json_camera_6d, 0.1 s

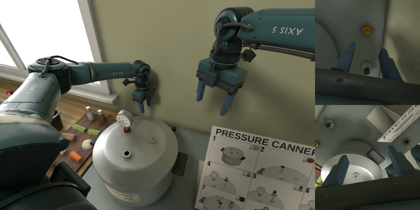R 160 -4 432, 0 79 61, 60 49 -63, 75. L -59 11 723, 4 74 67, 54 -58 61, 46. Base. Head 35 38. Camera 1418, 0 -79 -61
{"right": {"position": [0.160, -0.004, 0.432], "rotation": [0.798, -0.368, 0.478, 0.603, 0.489, -0.630], "gripper": 0.075}, "left": {"position": [-0.059, 0.011, 0.723], "rotation": [-0.840, -0.341, 0.422, 0.542, -0.579, 0.609], "gripper": 0.046}, "base": [0.000, 0.000, 0.000], "head": [0.603, 0.662]}

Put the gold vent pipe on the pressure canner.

{"right": {"position": [0.160, -0.004, 0.432], "rotation": [0.798, -0.368, 0.478, 0.603, 0.489, -0.630], "gripper": 0.075}, "left": {"position": [-0.059, 0.046, 0.750], "rotation": [-0.840, -0.341, 0.422, 0.541, -0.582, 0.607], "gripper": 0.046}, "base": [0.000, 0.000, 0.000], "head": [0.602, 0.661]}
